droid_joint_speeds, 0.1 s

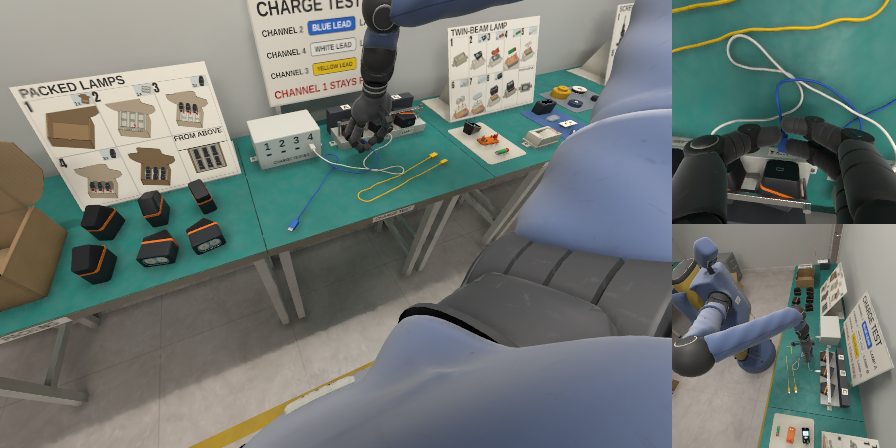R joints -34 119 29 119 -69 7 58, 648 -517 54, 14 -9 -99, 18 98 -6, 1, tips 0 -15 160, 15 6 160, -15 13 161. Torso joints 506. Base. Camera 118 -50 517, 53 -35 -77, -56 -83 0

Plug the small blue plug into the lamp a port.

[-0.12, 0.13, 0.02, -0.15, 0.07, 0.01, 0.06, 1.00, 0.000, 0.000, 0.000, 0.000, 0.000, 0.000, 0.000, 0.000, 0.000, 0.000, 0.000, 0.000, 0.00]
